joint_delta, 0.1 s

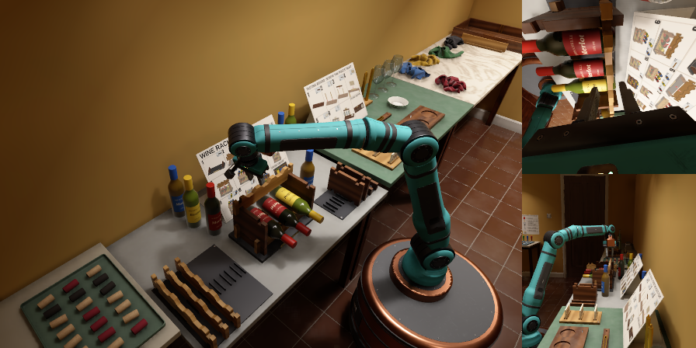R joints -53 19 72 -16 101 128, 551 553 248, 9 -33 -94, 97 24 1, 36. Base. Camera -187 1205 1085, 57 -52 -64, -67 -75 1

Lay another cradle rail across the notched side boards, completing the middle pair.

R442539423473495366500 B500500500
